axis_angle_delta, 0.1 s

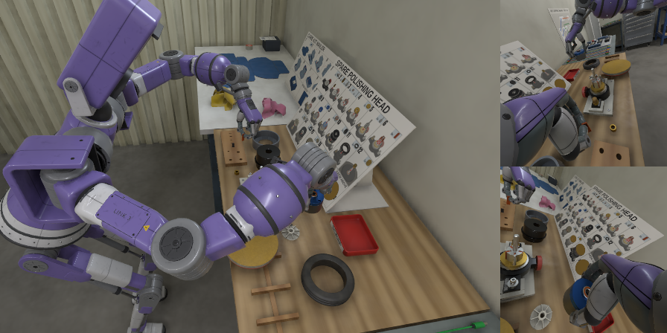R 639 -215 153, 0 0 -100, 71 70 0, 51, tips 15 10 124, 24 76 125, 6 76 125, -10 43 55. L 513 136 118, -18 -13 -98, -57 82 0, 0, tips 18 -37 106, 19 -51 108, 7 -45 65, -10 -42 58. Base. Camera 369 -699 703, 15 75 -65, 98 -17 3

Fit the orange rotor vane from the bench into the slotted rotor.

right position: 0.0 0.0 0.2; rotation: 0.60 -0.79 -0.15 0.1; gripper: 3.6; thumb: 0.1 1.9 -0.2; index: -0.1 -0.9 -0.1; middle: 0.0 -0.9 -0.2; ring: 0.0 0.0 0.0
left position: 1.1 -5.3 0.4; rotation: 0.00 -0.06 1.00 8.2; gripper: 0.0; thumb: 0.0 -0.3 -0.1; index: 0.1 0.3 -0.2; middle: 0.0 0.0 0.0; ring: 0.0 0.0 0.0
